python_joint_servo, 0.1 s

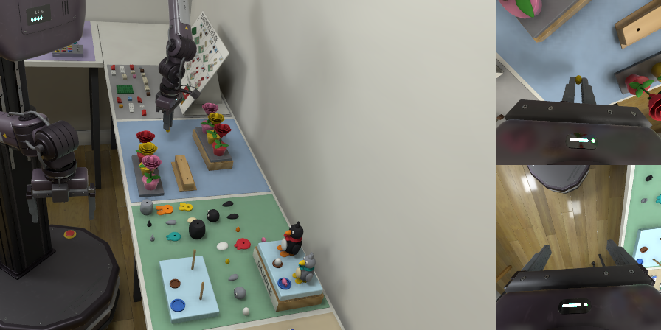R joints -10 2 -2 117 5 -107 42, 389 -223 174, 0 0 -100, 71 71 0, 110. L joints 64 85 -118 116 -39 -24 -57, 239 367 77, 0 0 -100, 22 -98 0, 12. Torso joints 877. Base. Camera 1048 -773 975, -32 74 -59, 85 49 16
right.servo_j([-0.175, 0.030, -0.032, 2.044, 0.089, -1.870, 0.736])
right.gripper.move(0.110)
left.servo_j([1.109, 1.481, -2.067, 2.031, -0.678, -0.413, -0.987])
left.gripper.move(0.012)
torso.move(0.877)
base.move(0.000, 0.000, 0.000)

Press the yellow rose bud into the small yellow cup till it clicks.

right.servo_j([-0.174, 0.030, -0.032, 2.043, 0.089, -1.870, 0.737])
left.servo_j([1.126, 1.489, -2.028, 2.075, -0.749, -0.423, -0.775])
left.gripper.move(0.000)
